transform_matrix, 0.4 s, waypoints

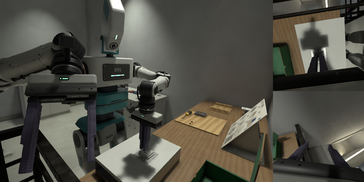R 552 -457 1119, 56 -32 -76, -50 -87 0, 88. L 461 -104 927, -1 0 -100, -100 -3 1, 8. Base. Camera 784 -521 1296, -66 72 -23, 73 68 4
right matrix: 0.663 -0.499 0.558 0.552 -0.380 -0.867 -0.323 -0.457 0.644 0.002 -0.765 1.119; gripper: 0.088
left matrix: 0.026 -1.000 -0.009 0.461 -1.000 -0.026 0.002 -0.104 -0.003 0.009 -1.000 0.927; gripper: 0.008
base: 0.000 0.000 0.000

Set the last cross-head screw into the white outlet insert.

right matrix: 0.663 -0.499 0.558 0.553 -0.381 -0.867 -0.322 -0.457 0.644 0.002 -0.765 1.119
left matrix: 0.028 -1.000 -0.001 0.462 -1.000 -0.028 0.000 -0.122 0.000 0.001 -1.000 0.916; gripper: 0.000
